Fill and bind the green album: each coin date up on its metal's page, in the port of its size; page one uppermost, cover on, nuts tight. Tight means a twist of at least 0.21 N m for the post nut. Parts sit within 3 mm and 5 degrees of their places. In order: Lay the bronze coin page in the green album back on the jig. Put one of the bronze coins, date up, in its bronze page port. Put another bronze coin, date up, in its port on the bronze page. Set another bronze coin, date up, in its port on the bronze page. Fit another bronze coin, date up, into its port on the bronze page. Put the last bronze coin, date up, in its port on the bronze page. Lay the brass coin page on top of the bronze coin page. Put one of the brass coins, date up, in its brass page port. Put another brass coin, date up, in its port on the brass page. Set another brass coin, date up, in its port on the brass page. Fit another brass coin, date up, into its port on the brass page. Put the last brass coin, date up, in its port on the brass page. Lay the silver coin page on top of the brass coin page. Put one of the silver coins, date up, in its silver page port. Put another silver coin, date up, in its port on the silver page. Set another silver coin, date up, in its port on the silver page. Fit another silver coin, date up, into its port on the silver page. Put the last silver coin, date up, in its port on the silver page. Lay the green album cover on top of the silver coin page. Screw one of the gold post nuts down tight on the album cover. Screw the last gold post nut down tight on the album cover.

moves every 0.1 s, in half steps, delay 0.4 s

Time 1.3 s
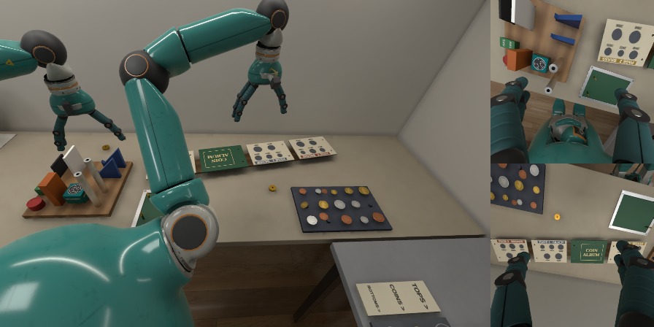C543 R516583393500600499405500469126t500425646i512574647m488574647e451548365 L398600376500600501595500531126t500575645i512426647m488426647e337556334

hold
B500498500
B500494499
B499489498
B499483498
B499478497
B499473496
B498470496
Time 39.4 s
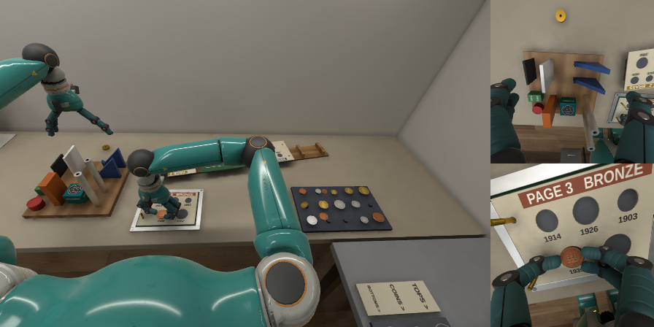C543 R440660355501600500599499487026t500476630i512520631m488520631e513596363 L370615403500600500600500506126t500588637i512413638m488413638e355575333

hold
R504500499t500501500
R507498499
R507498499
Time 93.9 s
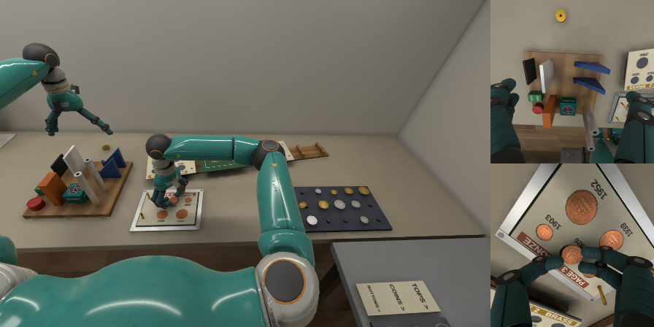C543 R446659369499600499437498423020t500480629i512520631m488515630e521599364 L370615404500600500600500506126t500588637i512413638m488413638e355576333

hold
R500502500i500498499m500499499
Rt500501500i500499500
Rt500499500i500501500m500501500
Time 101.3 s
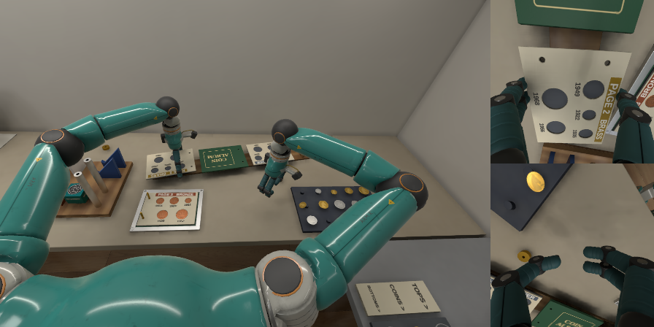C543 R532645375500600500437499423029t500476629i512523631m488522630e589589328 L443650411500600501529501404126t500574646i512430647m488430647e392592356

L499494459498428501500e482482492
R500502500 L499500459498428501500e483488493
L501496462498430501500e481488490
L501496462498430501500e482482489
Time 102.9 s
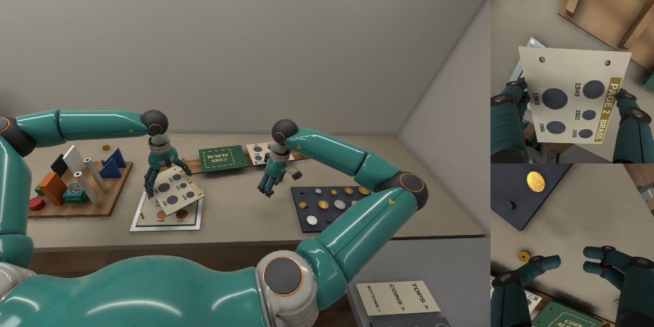C543 R532645375500600500437499423029t500476629i512523631m488522630e589589328 L443645378501600498574501567126t500574646i512430647m488430647e375579347

L500504463499444498500
L499506469499456498500
L500508479500470500500
L499508487500480500500
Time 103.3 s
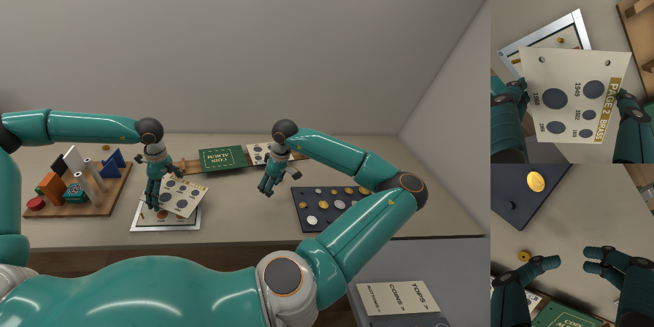C543 R532645375500600500437499423029t500476629i512523631m488522630e589589328 L444646369503600498532501595126t500574646i512430647m488430647e373575344

L500504494
hold
hold
hold
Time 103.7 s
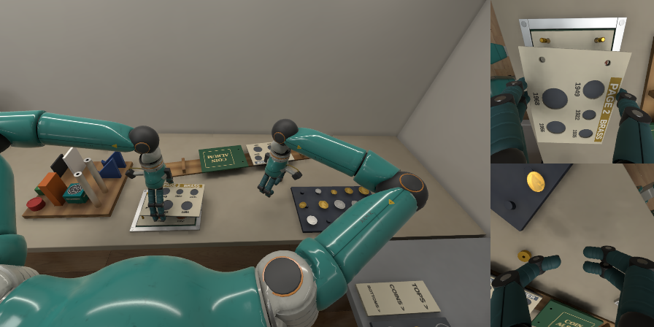C543 R532645375500600500437499423029t500476629i512523631m488522630e589589328 L443647362504600499499501600126t500574646i512430647m488430647e371573342

hold
L492500499
L483502502
L476504503
L476504503501500502500
L480504501
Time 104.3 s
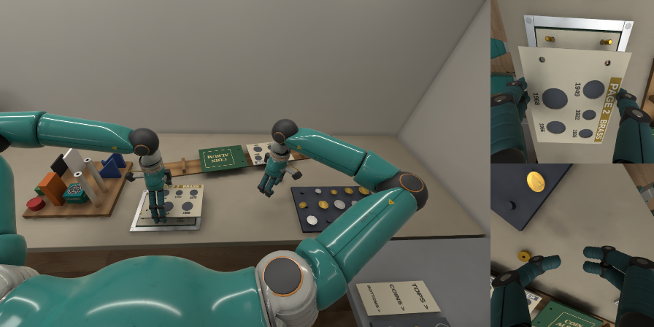C543 R532645375500600500437499423029t500476629i512523631m488522630e589589328 L444648361504600499495501600126t500574646i512430647m488430647e371573342

L487504501
L494506500
L500506500
L501508502
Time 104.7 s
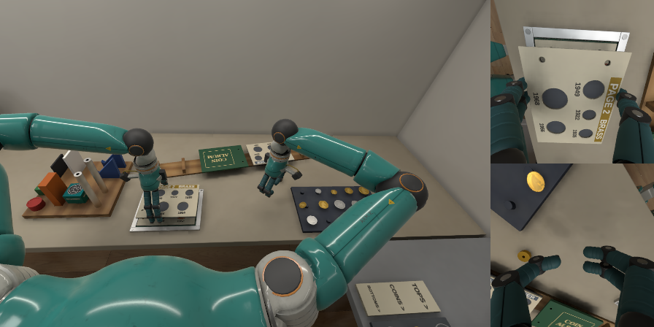C543 R532645375500600500437499423029t500476629i512523631m488522630e589589328 L439648362504600500495500600126t500574646i512430647m488430647e367574341

L500512500
L500518500
L500520500
L500522500
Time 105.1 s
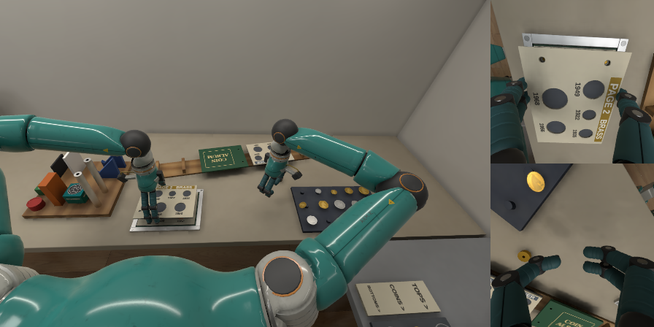C543 R532645375500600500437499423029t500476629i512523631m488522630e589589328 L437650362503600500495500600126t500574646i512430647m488430647e366574340

L500522500
L500516500
L500510500t500469506m500521504
hold
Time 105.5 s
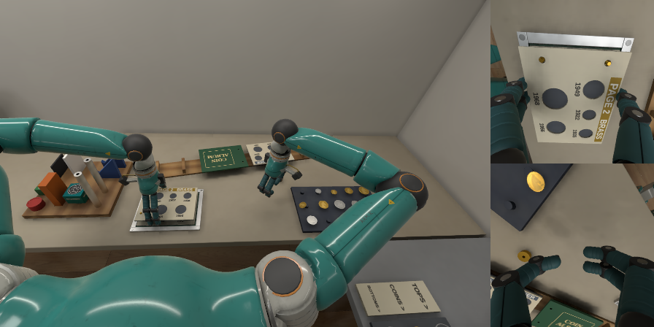C543 R532645375500600500437499423029t500476629i512523631m488522630e589589328 L438653362503600500495500600126t500574646i512430647m488430647e366576341

hold
hold
Lt500485505i500511503m500511503
Lt500501500i500501500m500501500
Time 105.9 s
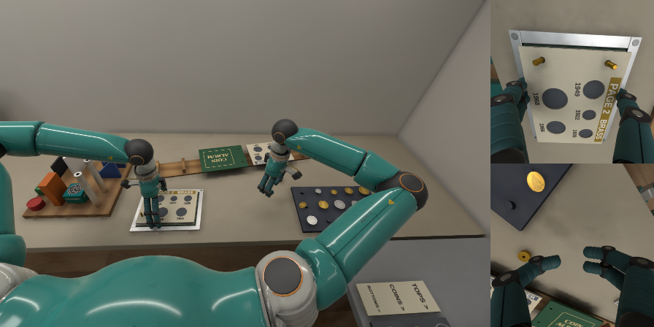C543 R532645375500600500437499423029t500476629i512523631m488522630e589589328 L438657362503600500495500600126t500574646i512430647m488430647e366578342

Lt500502500i500499500m500499500
Lt500502499i500497500m500497500
Lt500502499i500496500m500496500
Lt500506495i500492496m500492496
Lt500508495i500491495m500493496
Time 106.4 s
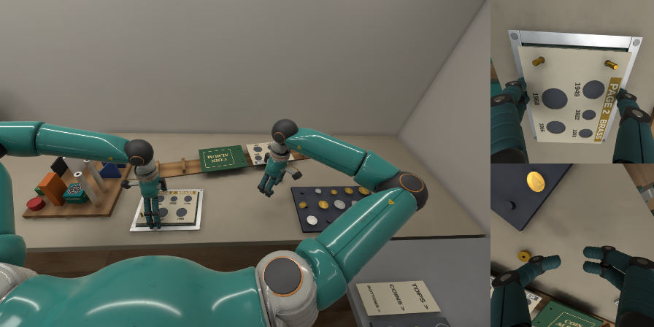C543 R532645375500600500437499423029t500476629i512523631m488522630e589589328 L438657362503600500495500600126t500575645i512429646m488429646e366578342

Lt500504497i500494496
Lm500497498
hold
hold
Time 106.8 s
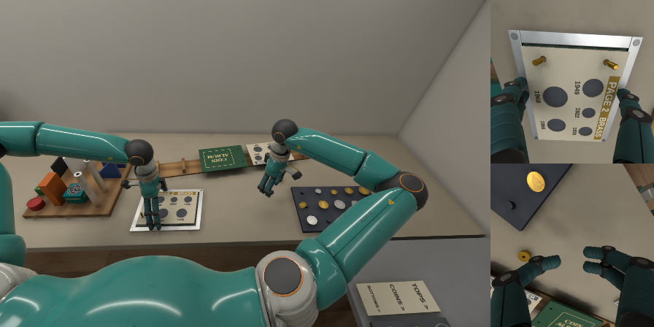C543 R532645375500600500437499423029t500476629i512523631m488522630e589589328 L438657362504600500495500600126t500579643i512424645m488424646e366578342

hold
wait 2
L500492500
L500482500
L500464500e499476490
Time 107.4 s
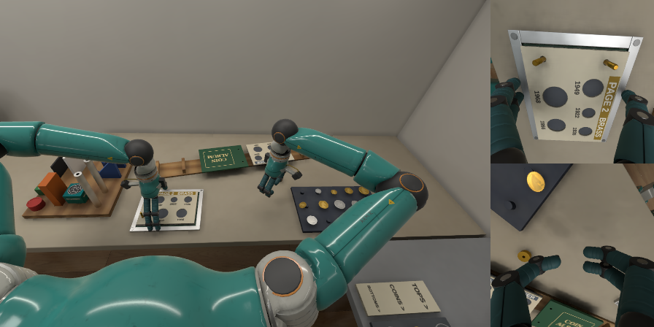C543 R532645375500600500437499423029t500476629i512523631m488522630e589589328 L438657362504600500495500600126t500583640i512418642m488418642e366578342

L500452500
L500448500
L500454500
L500464500
L500478500
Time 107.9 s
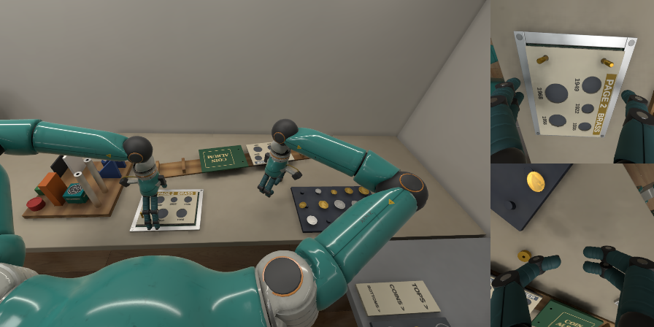C543 R532645375500600500437499423029t500476629i512523631m488522630e589589328 L438653362504600500495500600126t500583640i512418642m488418642e366576341

L500490500
hold
hold
B501500500
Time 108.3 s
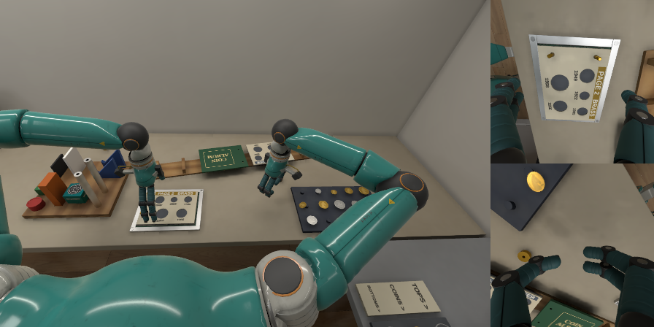C543 R532645375500600500437499423029t500476629i512523631m488522630e589589328 L437643362504600500495500600126t500583640i512418642m488418642e366571339

B510504500
B523509501
B534514501
B536515501
B528511501
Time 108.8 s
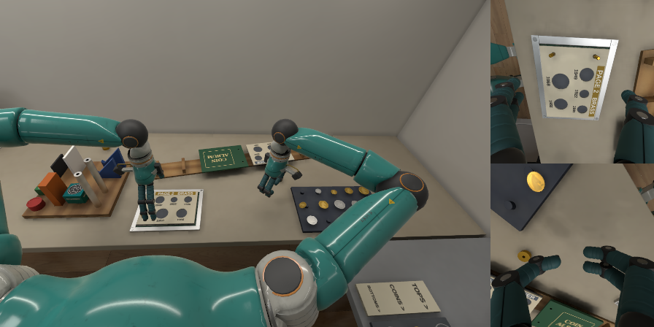C543 R532645375500600500437499423029t500476629i512523631m488522630e589589328 L437642362504600500495500600126t500583640i512418642m488418642e366571339

hold
hold
hold
hold
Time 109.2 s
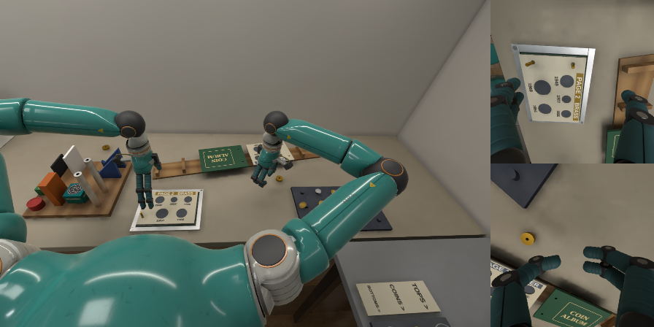C543 R525645388500600499437499422029t500476629i512523631m488522630e584589340 L431642374504600500495500600126t500583640i512418642m488418642e360571350

hold
hold
hold
hold
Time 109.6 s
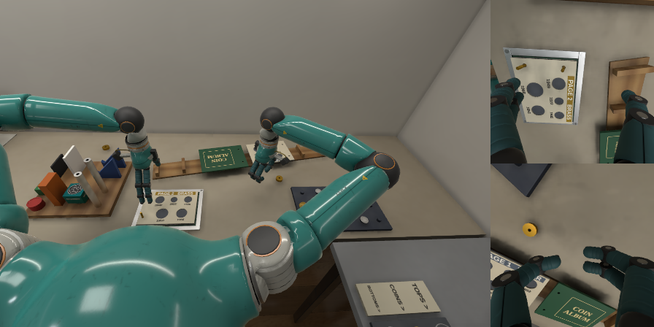C543 R525645390499600500437499422029t500476629i512523631m488522630e582589343 L431642376503600500494500600126t500583640i512418642m488418642e358571353

hold
R500498500i500501499m500501500 L500498500
R502492499t500497500i500503499m500504500 L500488500
R510484496i500503500 L500474500
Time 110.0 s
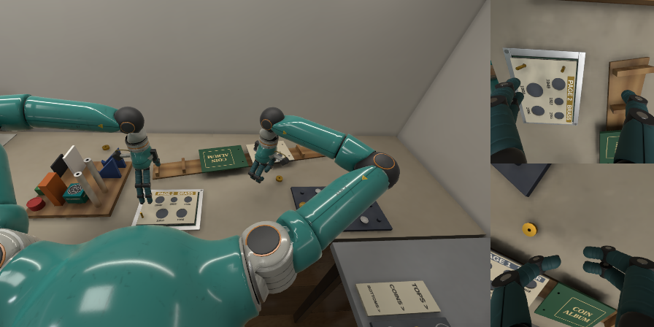C543 R524645390500600500437499422029t500476629i512523631m488522630e582589343 L430642377504600500494500600126t500583640i512418642m488418642e358571353

R532486488 L497454503
R558492479 L492436507
R583496468i500501500 L480420520
R598498463 L464414534500500503500
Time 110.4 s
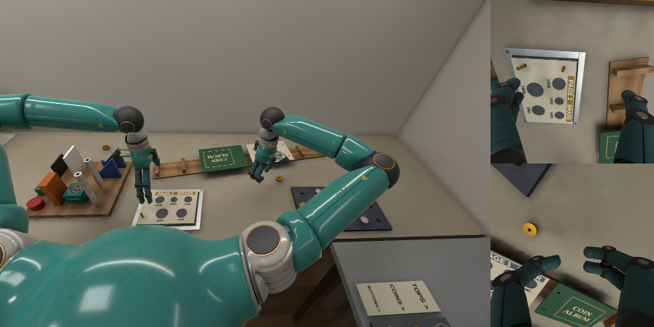C543 R524644390500600499437499422031t500475629i512523630m488523630e582589343 L430641377503600500494500600126t500583640i512418642m488418642e358570353

R603500460 L447426552
R603500460 L433446563e487492485
R603504460498500501500 L423466573500500503500
R603508460 L418480577
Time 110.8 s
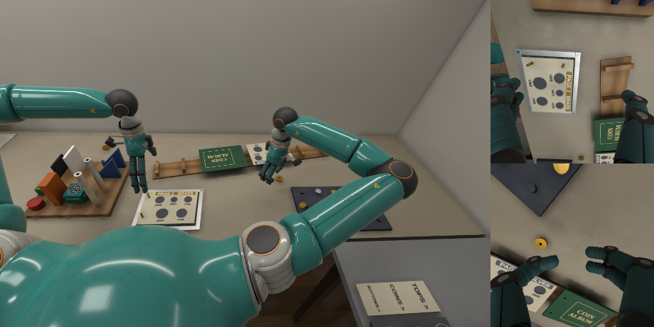C543 R536642386500600500437499422035t500473629i512525631m488526631e588586332 L428628379504600500494500600126t500583640i512418642m488418642e357567350

R599516462e502486426 L418496577
R590526467499502498500 L418500577
R568536475 L421502574501500504500
R547542483 L427500571
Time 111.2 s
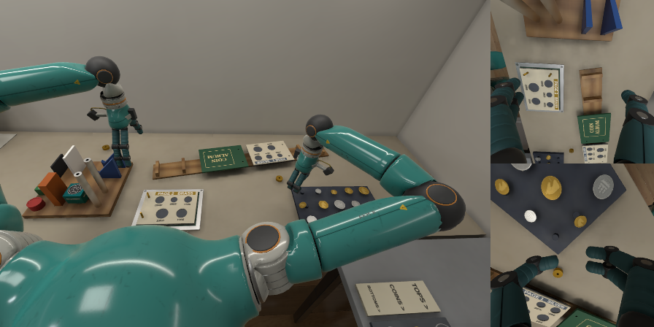C543 R558642377499600500437499422036t500473629i512526631m488526631e593581311 L415615392502600500494500600126t500583640i512418642m488418642e354565346

R523536493 L439502561
R509526498 L451500548
R502514499 L467502532
L480504517
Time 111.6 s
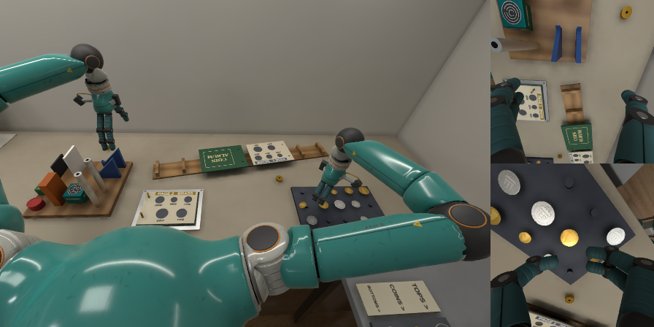C543 R577647370499600499436498423036t500473629i512526631m488526631e593578298 L397615408501600500494501600126t500583640i512418642m488418642e353569348

L492502507
hold
L500500500
hold
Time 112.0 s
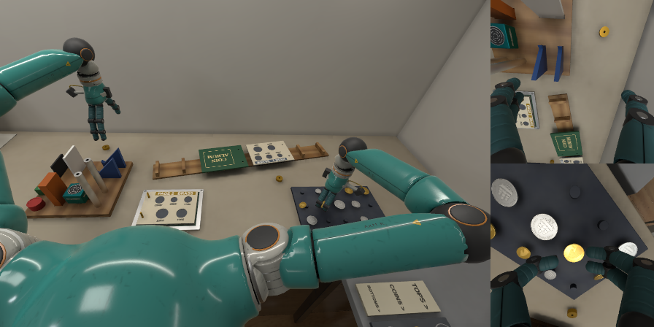C543 R580653369499600499436499423036t500473629i512526631m488526631e593578298 L386615418501600500494501600126t500583640i512418642m488418642e356571352

hold
hold
hold
hold
hold
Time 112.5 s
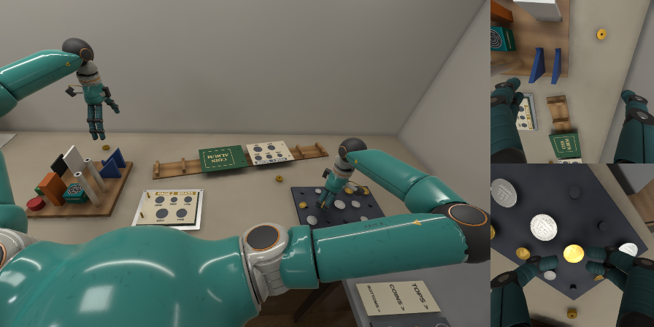C543 R580653369499600499436499423036t500473629i512526631m488526631e593578298 L385615419500600500494500600126t500583640i512418642m488418642e356572352

R497506500
R496514498
R496518498
R497518500
R497512500498500501500
R500506500t500505500i500496500m500496500
R500502500t500511500i500489500m500489500
Rt500502499i500498499m500499499
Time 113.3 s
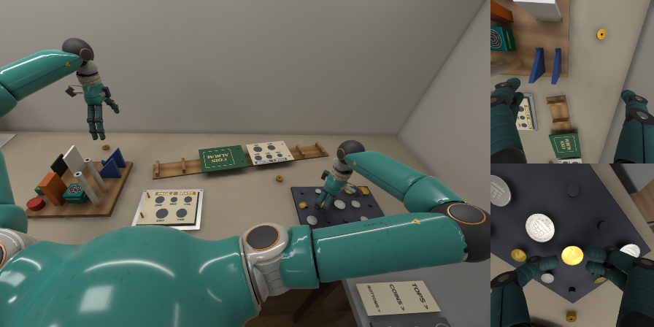C543 R579656368499600499436499423036t500473629i512526631m488526631e593578298 L385615419500600500494500600126t500583640i512418642m488418642e356572352

Rt500497500i500498500m500498500
Rt500499499m500499499
Rt500502499i500497499m500496499
Rt500504498i500496498m500496498
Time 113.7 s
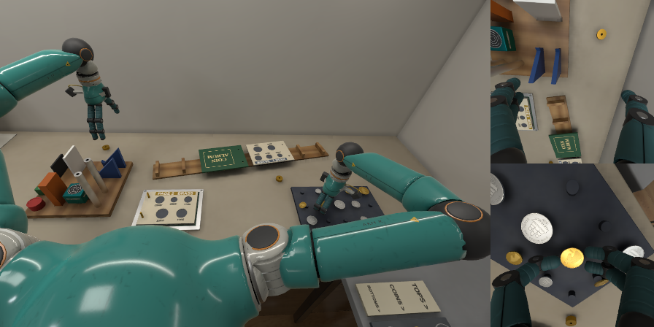C543 R579657368499600498436498423028t500477630i512522631m488522631e593578299 L385615419500600500494500600126t500583640i512418642m488418642e356572352

Rt500505500i500495500m500496500
Rt500502500i500499500m500499500
Rt500504499i500498499m500498500
Rt500505497i500496497m500497498
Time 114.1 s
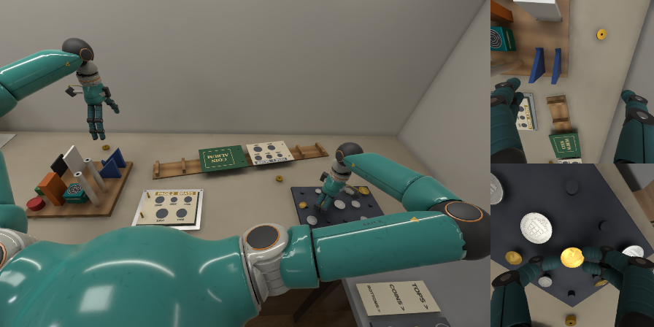C543 R579657368499600498436498423026t500477629i512520630m488520630e593578299 L385615419500600500494500600126t500583640i512418642m488418642e356572352

R500500500i500496498
R500490500t500506497i500495498m500496498
R498476501
R493458501500498500500
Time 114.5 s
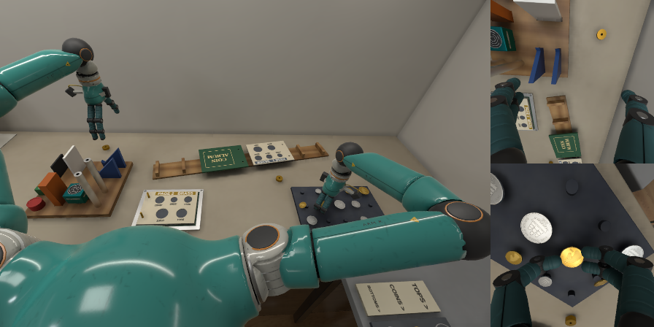C543 R579657368499600498436498423026t500477630i512520631m488520631e593578299 L385615419500600500494500600126t500583640i512418642m488418642e356572352

R479452503500496500500
R443466507500494500500
R408488513500494500500
R390498516500494500500
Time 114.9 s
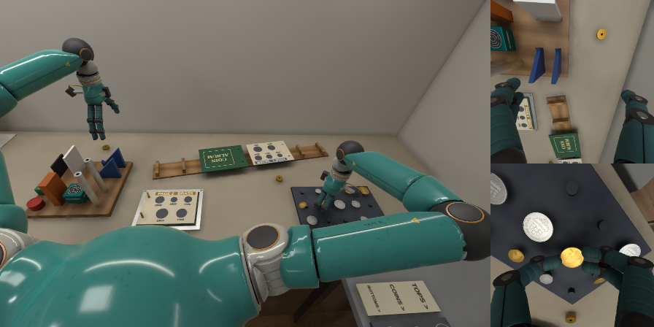C543 R579655369499600498436498423026t500477630i512520631m488520630e593578299 L385615419500600500494500600126t500583640i512418642m488418642e356572352

R387500516500494500500
R387500516500492500500
R387500516500492500500
R387500516500492500500
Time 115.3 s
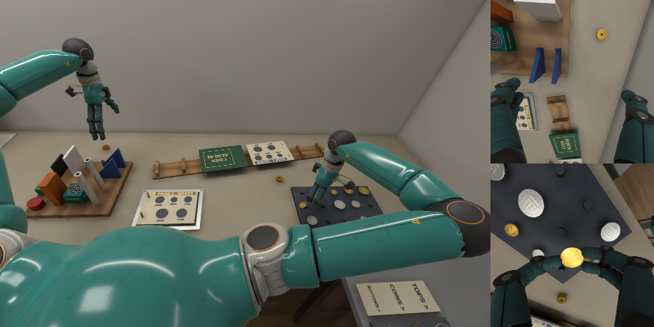C543 R567648370499600498439498421026t500477630i512520631m488520630e593578302 L385615419500600500494500600126t500583640i512418642m488418642e356572352

R387500513501492502500e472522596
R387500508501492502500
R387498501500492500500 L500500500
R387500489498492501500
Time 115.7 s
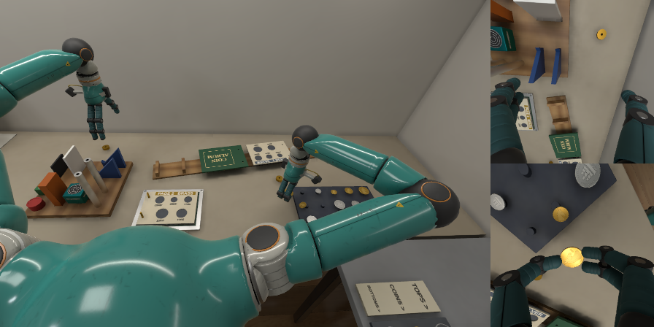C543 R543648374500600498444498417026t500477630i512520631m488520630e592583318 L385615419500600500494500600126t500583640i512418642m488418642e356572352

R389500482500492503500
R391500473501492502500e429508583
R392498467500492500500e419502581
R393500463500492500500e410500576
